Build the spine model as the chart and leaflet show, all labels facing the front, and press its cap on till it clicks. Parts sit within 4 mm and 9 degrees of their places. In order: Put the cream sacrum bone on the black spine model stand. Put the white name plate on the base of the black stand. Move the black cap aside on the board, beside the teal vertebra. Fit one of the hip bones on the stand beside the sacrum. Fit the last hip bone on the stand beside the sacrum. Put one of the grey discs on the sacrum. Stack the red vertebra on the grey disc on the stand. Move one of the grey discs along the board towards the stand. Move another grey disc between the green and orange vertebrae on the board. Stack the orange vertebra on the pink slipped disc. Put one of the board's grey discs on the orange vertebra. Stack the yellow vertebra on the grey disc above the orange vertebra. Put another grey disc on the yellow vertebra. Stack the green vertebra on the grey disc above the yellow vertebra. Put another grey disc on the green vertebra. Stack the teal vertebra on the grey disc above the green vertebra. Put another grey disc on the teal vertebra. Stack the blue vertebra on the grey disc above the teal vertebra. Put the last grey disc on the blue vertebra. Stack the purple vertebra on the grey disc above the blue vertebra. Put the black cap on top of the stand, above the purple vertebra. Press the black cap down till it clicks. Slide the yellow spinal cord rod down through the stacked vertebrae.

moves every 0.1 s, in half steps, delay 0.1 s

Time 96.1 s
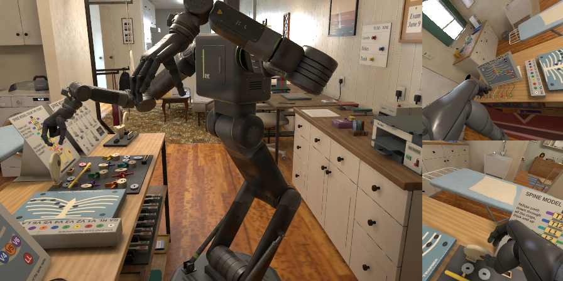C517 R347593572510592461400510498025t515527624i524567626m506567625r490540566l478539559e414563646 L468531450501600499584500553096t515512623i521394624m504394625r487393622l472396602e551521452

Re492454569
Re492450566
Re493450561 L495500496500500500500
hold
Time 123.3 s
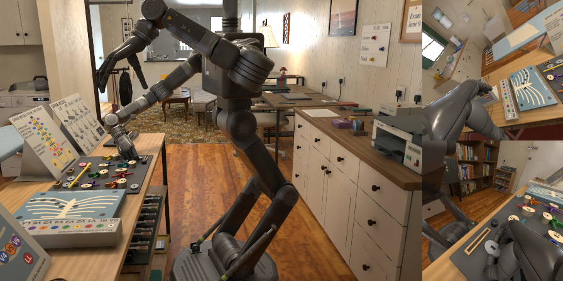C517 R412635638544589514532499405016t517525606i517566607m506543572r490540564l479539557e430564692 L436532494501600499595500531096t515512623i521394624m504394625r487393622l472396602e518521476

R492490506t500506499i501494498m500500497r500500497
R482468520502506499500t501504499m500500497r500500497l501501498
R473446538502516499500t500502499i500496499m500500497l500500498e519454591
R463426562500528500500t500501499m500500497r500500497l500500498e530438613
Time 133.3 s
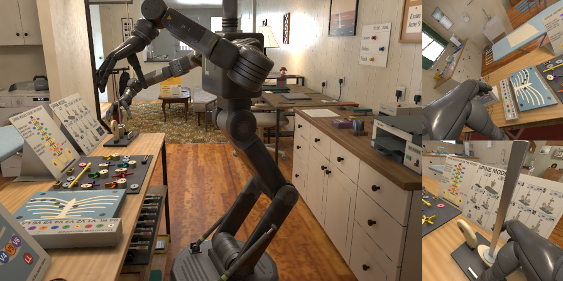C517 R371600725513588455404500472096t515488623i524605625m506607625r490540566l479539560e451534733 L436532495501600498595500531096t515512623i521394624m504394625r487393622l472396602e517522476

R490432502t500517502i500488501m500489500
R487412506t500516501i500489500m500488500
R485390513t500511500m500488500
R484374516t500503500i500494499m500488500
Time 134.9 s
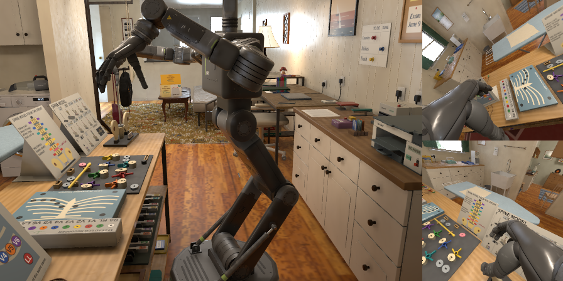C517 R373554681515589456405501469060t515510625i524585625m506584625r491540566l479539560e453523737 L436532495501600498595500531096t515512623i521394624m504394625r487393622l472396602e517522476

R526576390
R528578393501496502500
R529578395
R529578395501498502500
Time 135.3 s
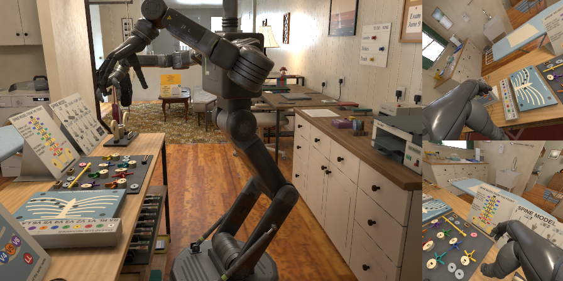C517 R381572655516589458406501467061t515509625i524585625m506584625r491540566l479539560e449532733 L436532495501600498595500531096t515512623i521394624m504394625r487393622l472396602e517522476

R529578395501498502500
R527580396501498502500
R527580399501498502500
R527580396
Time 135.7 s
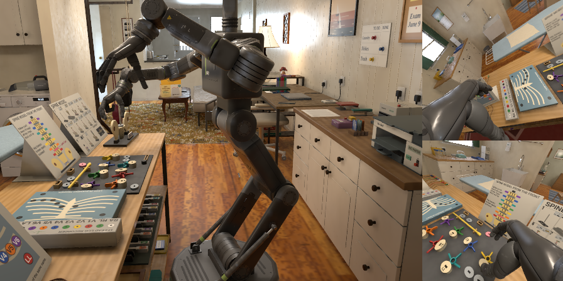C517 R389589632517590459407501464061t515509625i524585625m506584625r491540566l479539560e443547723 L436532494501600498595500531096t515512623i521394624m504394625r487393622l472396602e517522476

R527578396501500502500
R529580395501498502500
R530582396
R528578403501498502500
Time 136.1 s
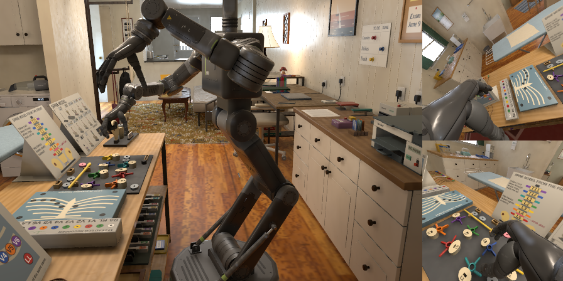C517 R396603613517590460407501463061t515509625i524585625m506584625r491540566l479539560e441565707 L436532494501600498595500531096t515512623i521394624m504394625r487393622l472396602e517522476

R523570411
R520556430
R515540451
R507526471
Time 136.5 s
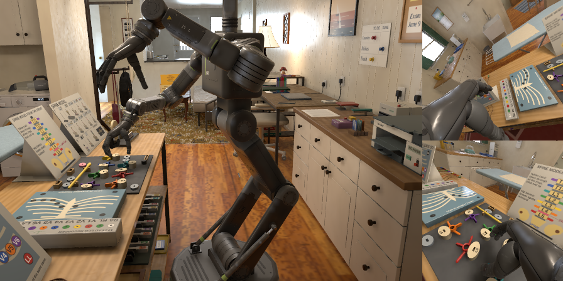C517 R401615595517590460407500462061t515509625i524585625m506584625r491540566l479539560e443575694 L436532494501600499595500531096t515512623i521394624m504394625r487393622l472396602e518522476

R501518484
hold
R496508498502498499500
hold
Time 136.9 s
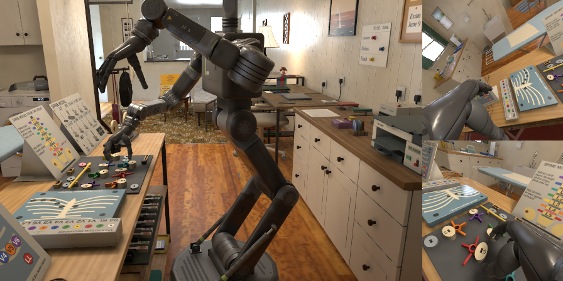C517 R402618592517590461407501462061t515509625i524585625m506584625r491540566l479539560e443576692 L437532494501600499595500531096t515512623i521394624m504394625r487393622l472396602e518521476

hold
hold
R496508498t500501500i500499500m500499500
R497516492t501506500i500497500m500497500r499500499l500501499
R502532482498498501500t500501500i500499500m500499500r499500500l501500500e519512506
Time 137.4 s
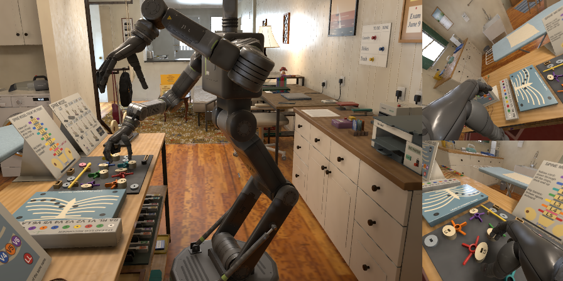C517 R402618592517591461408501462060t515509625i524584625m506584625r491540566l479539560e443577691 L436532494501600499595500531096t515512623i521394624m504394625r487393622l472396602e518522476

R505546472t500507500i500496500m500496500r500500499l500500499e522518497
R505550475500498500500t500498500i500501500m500501500r500500501l500500501
R501546487t500501500i500498500m500497500
R498534497t500504500i500495500m500495500
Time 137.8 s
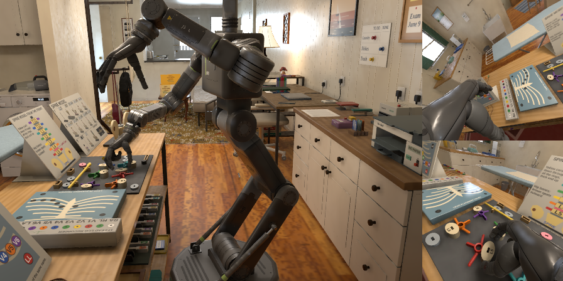C517 R404627587517590461408500461055t515513625i524582625m506582625r490540566l478539560e444580687 L436532494501600499595500531096t515512623i521394624m504394625r487393622l472396602e517522476

R497522499t500504500i500495500m500495500
Rt500504500i500495500m500495500
Rt500504500i500495500m500498500
Rt500499500i500495500m501500500
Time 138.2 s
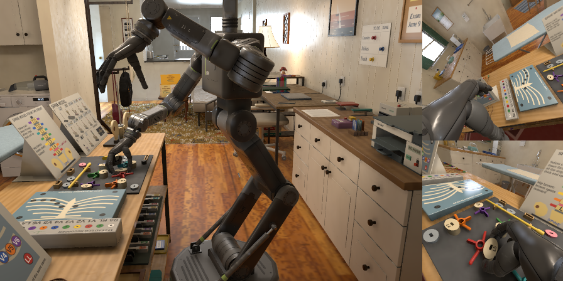C517 R404629587517591461408500461046t515516625i524576626m506577626r490540566l478539560e445580686 L436532494501600499595500531096t515512623i521394624m504394625r487393622l472396602e517522476

Rt500503499i500499499m500498499r500500499
Rt501510498i499497499m500495499r500500498l501500498
R496506501t501517497i499494499m499492498r500500497l501500497
Rt501520497i499491499m500491498r500500497
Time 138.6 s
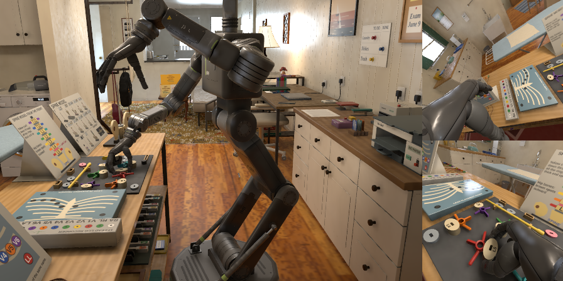C517 R404629587517591461408500461044t515517624i523576625m506576625r490540565l479539558e445580686 L436532494501600499595500531096t515512623i521394624m504394625r487393622l472396602e517522476

R496498501t501524495i499488498m500488497r500500497l501500497
R495488503500500500500t501524495i499488498r500500497
R489468512500504500500t502526493i499486497m500485496r500500497l501500498
R483450529500510500500r500500497l500500498
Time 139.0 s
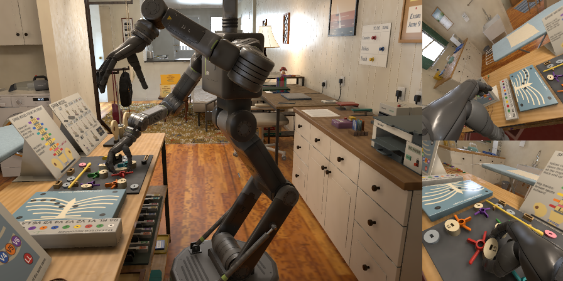C517 R403625588516591461408500462042t515518624i524575625m506576625r490540561l479539555e444579688 L436532494501600499595500531096t515512623i521394624m504394625r487393622l472396602e517522476

R473436555500522500500l500500498
R464430578502534499500r500501497l500500498
R457426593502540499500e522474574
R455426597502544499500l500501498e520470574
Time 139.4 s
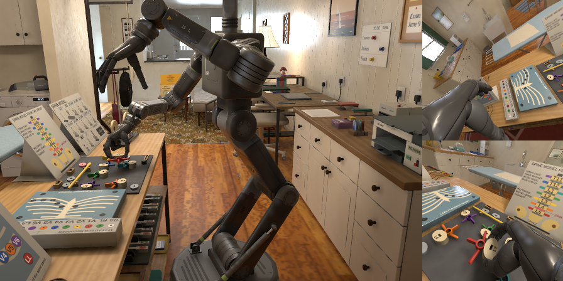C517 R398612600509591459402500479042t515518624i525574625m506576625r490540558l479539553e445576697 L436532494501600499595500531096t515512623i521394624m504394625r487393622l472396602e518522476

R455428597502548499500e518470565
R457428596502550499500r500501499e516470557
R457426596503552501500e512468552
R456428594503550501500l500501499
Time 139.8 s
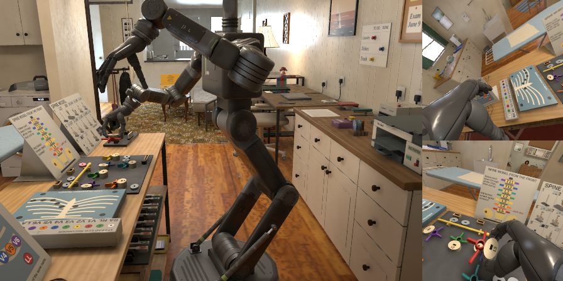C517 R388593624492591459402500519042t515518624i525574625m506576625r490541557l479540552e446570706 L436532494501600499595500531096t515512623i521394624m504394625r487393622l472396602e518521476

R453428594502550499500r499501499
R454428595502550499500
R455428592502548499500
R453428594502546499500e491458536
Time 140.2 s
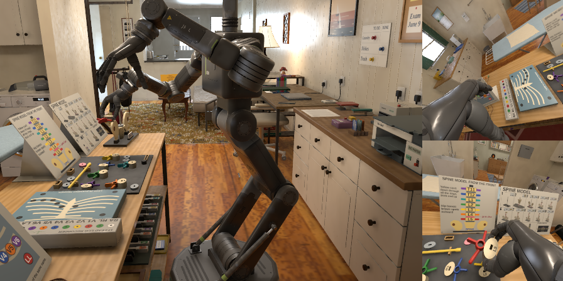C517 R380578641480591464413500549042t515518624i525574625m506576625r490542556l478541551e442564709 L436532494501600499595500531096t515512623i521394624m504394625r487393622l472396602e518521476

R458436583502540499500e492458535
R463446569502532499500e498462533
R471462549501522497500
R478478532499514498500
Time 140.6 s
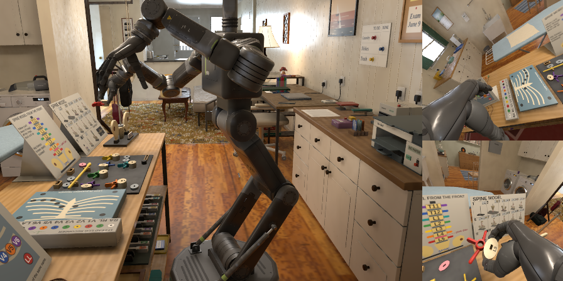C517 R372565658472592471429500570042t516518624i525574625m506576625r490542556l478541551e438558711 L436532494501600498595500531096t515512623i521394624m504394625r487393622l472396602e518521476

R485488517500508500500
R491494508
hold
hold
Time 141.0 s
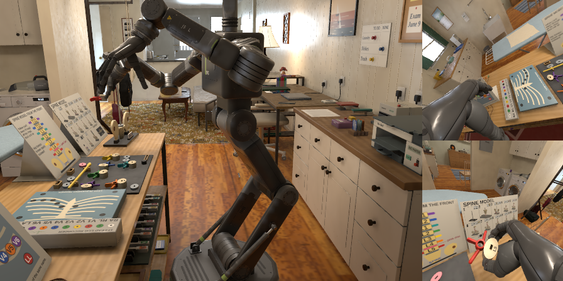C517 R371562662470592473432500573042t516518624i525574625m506576625r490542556l478541551e437557711 L436532494501600498595500531096t515512623i521394624m504394625r487393622l472396602e518521476

hold
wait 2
R494506499
hold
hold
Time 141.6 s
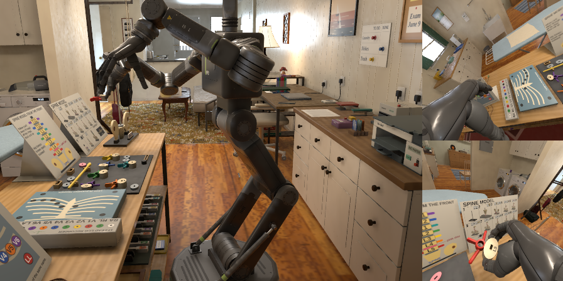C517 R371563662470592473432500573042t516518624i525574625m506576625r490542556l478541551e438557711 L436532494501600498595500531096t515512623i521394624m504394625r487393622l472396602e518521476

hold
B500502495
B502508482
B504517465
B505524451
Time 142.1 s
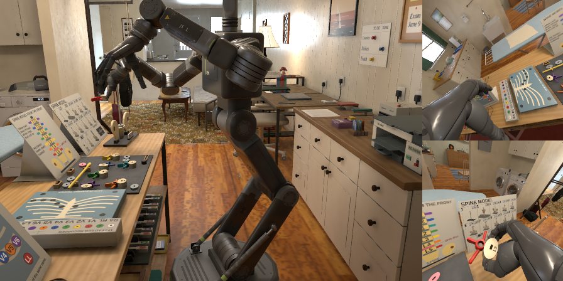C517 R373563666470592474435500576042t516518624i525574625m506576625r490542556l478541551e443557711 L432531496501600498596500528096t515512623i521394624m504394625r487393622l472396602e511521472

B506529441
B507530439
B506527445
R492506506 B505521455
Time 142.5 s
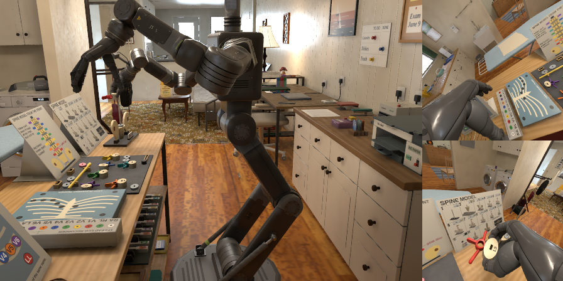C517 R385562674465592480449499586042t516518624i525574625m506576625r490542556l478541551e463557708 L414532496501600499599500511096t515512623i521394624m504394625r487393622l472396602e487521461

B503513470
hold
hold
hold
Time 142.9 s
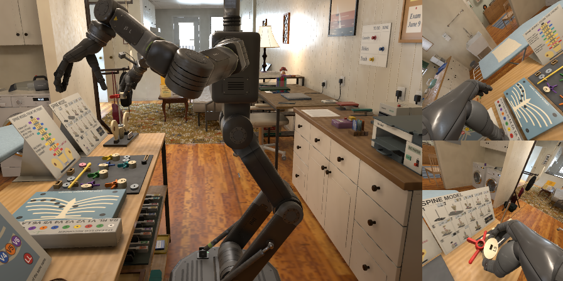C517 R390563679464592482455500589042t516518624i525574625m506576625r490542556l478541551e469557707 L406532500501600498600499503096t515512623i521394624m504394625r487393622l472396602e479521459

hold
hold
hold
hold
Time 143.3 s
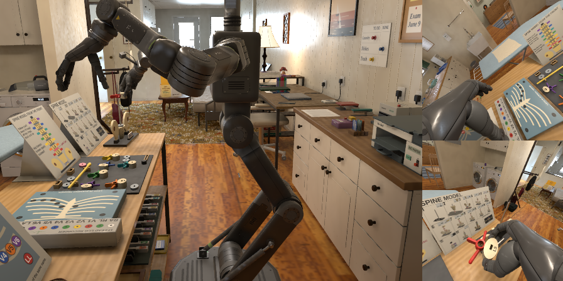C517 R390562679464592482455500589042t516518624i525574625m506576625r490542556l478541551e468557707 L407532500501600498600500504096t515512623i521394624m504394625r487393622l472396602e479521459

hold
hold
hold
R496502501500500500500 L496504501500500500500
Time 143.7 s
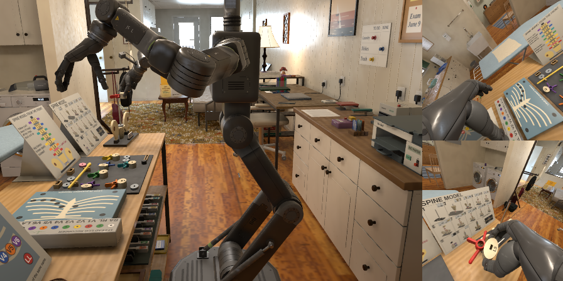C517 R390563679464592482455500589042t516518624i525574625m506576625r490542556l478541551e468557707 L407532500501600498600500503096t515512623i521394624m504394625r487393622l472396602e479521459

R495496503500502500500
R492486510500506500500
R491464528500516500500t501526494i497487498r500501499
R491442550499528498500
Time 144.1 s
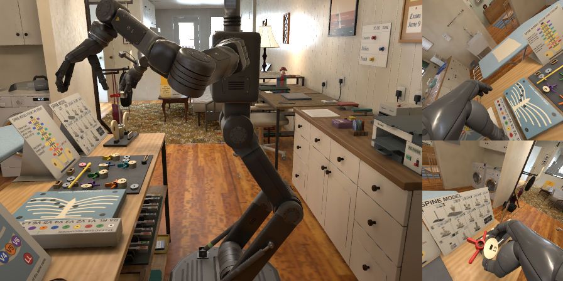C517 R390560680464592484458499591042t516518624i525574625m506576625r490542556l478541551e466556707 L407532500501600498600499503096t515512623i521394624m504394625r487393622l472396602e479521459

R487430572499540498500e498422543
R483432587499546498500e513378569
R485454601499546498500e529392563
R487482601499542498500e534438542
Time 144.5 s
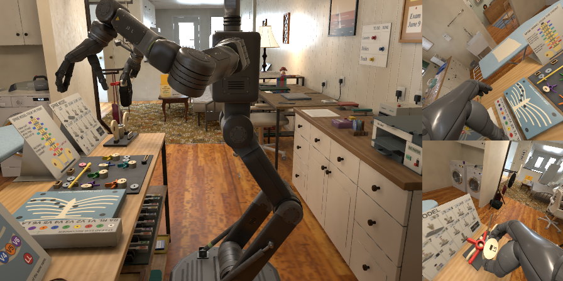C517 R388545700461592497490499599042t515518624i524574625m506575625r490543556l478541551e462538713 L407532500501600498600499503096t515512623i521394624m504394625r487393622l472396602e480521459

R487498582499530498500e536470531
R487502558500520500500e539482529
R490502534
R491502516500506500500
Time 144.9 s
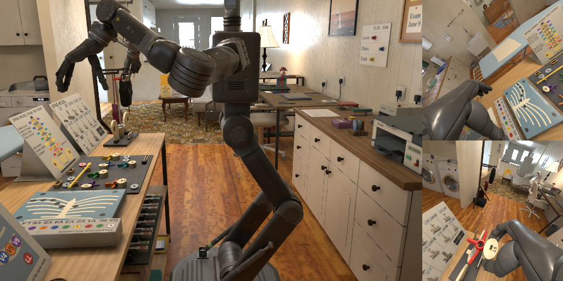C517 R387544713462592503506500600042t515518624i524574625m506575625r490543556l478541551e463535715 L407532500501600498600499503096t515512623i521394624m504394625r487393622l472396602e479521459

R495502506
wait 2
L494500499
hold
R491504504
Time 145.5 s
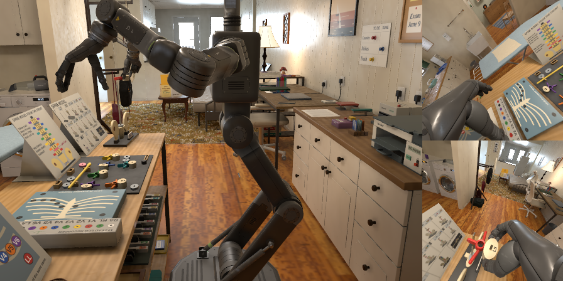C517 R387544714462592503507499600042t515518624i524574625m506575625r490543556l478541551e463535714 L407532500501600498600499503096t515512623i521394624m504394625r487393622l472396602e479521459

R484504509
R468506520498498501500
R451508531
R440510539501496502500
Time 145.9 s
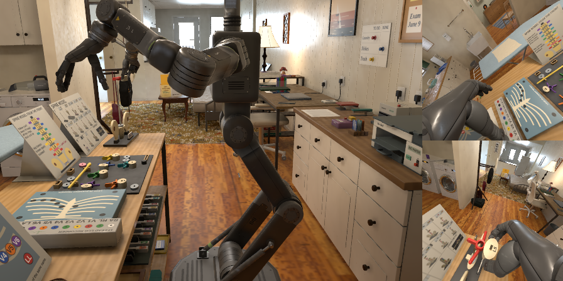C517 R380545718462592502506500600042t515518624i524574625m506575625r490543556l478541551e460535713 L407532500501600498600499503096t515512623i521394624m504394625r487393622l472396602e479521459

R436510542501496502500
R447508536
R462506526
R475504517
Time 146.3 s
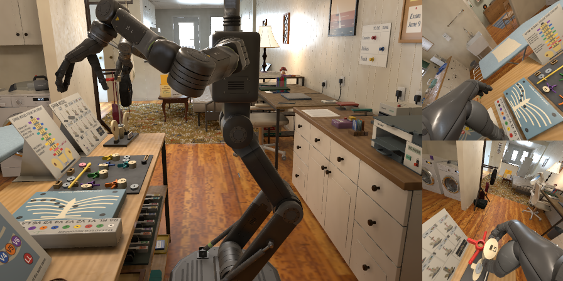C517 R372546725461592502504499600042t515518624i524574625m506575625r490543556l478541551e455534710 L407532500501600498600499503096t515512623i521394624m504394625r487393622l472396602e479521459

R484504509
R491506504
R492514503
R492522503
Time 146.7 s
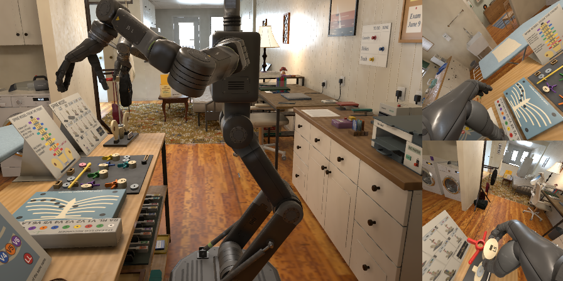C517 R371547725461592502504499600042t515518624i524574625m506575625r490543556l478541551e455535709 L407532500501600498600500503096t515512623i521394624m504394625r487393622l472396602e480521459

R492530503
R492526503
R492518503
hold
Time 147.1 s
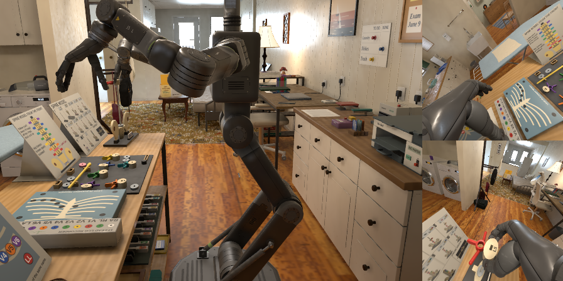C517 R371552725461592503504499600042t515518624i523574625m506575625r490543556l478541551e456536709 L407532500501600498600499503096t515512623i521394624m504394625r487393622l472396602e479521459

R491508501
hold
hold
R491512501
R491524501
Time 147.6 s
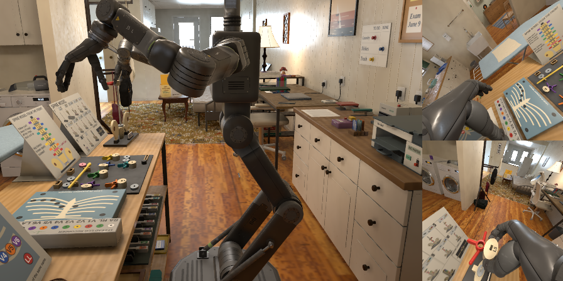C517 R371552725461592503504499600042t515518624i523574625m506575625r490543556l478541551e456537709 L407532500501600498600499503096t515512623i521394624m504394625r487393622l472396602e479521459

R491552501
R491578501e554514533
R491604501
R491622501
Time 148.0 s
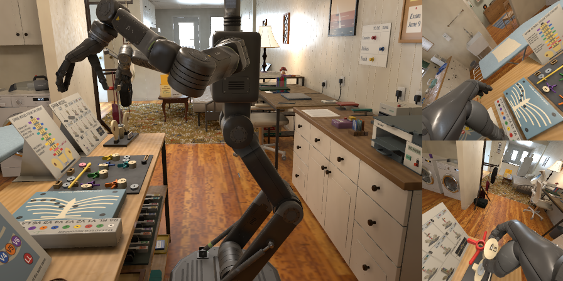C517 R371567725461592503504499600042t514518624i523574625m506575625r490543556l478541551e459541710 L407532500501600498600499503096t515512623i521394624m504394625r487393622l472396602e479521459

R491626501
R491624501
R491622501
R490616502e541522513
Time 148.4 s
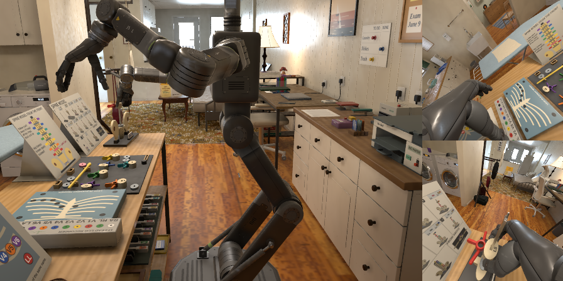C517 R371589725461592502504499600042t514518624i523574625m506575625r490543556l478541551e461551707 L407532500501600498600499503096t515512623i521394624m504394625r487393622l472396602e479521459

R490592502
R491566501
R491542501
R490524502
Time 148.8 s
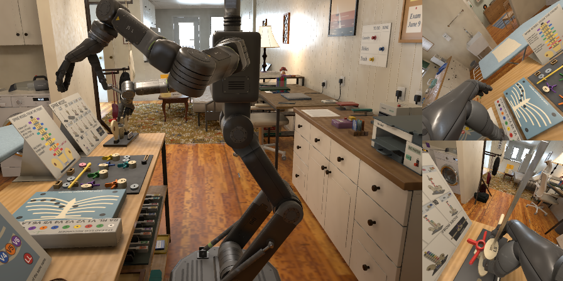C517 R371606725461592502504499600042t514518624i523574626m506575625r490543556l478541551e461555704 L407532500501600498600499503096t515512623i521394624m504394625r487393622l472396602e479521459

R490512502
hold
hold
hold
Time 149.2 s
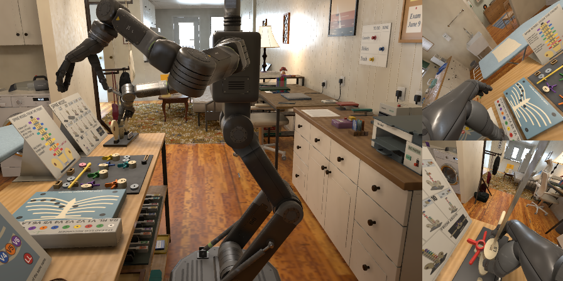C517 R371607725461592502504499600042t514518624i523574626m506575625r490543556l478541551e461555703 L407532500501600498600499503096t515512623i521394624m504394625r487393622l472396602e479521459

R490504502500498500500t501513498i499493499m501493498
Rt501500500i500500501m500499500
R491500501t500499500i500501500m500501500
R498494501t500498500i500501500m500501500
R517482500t500498500i500502499m500501500
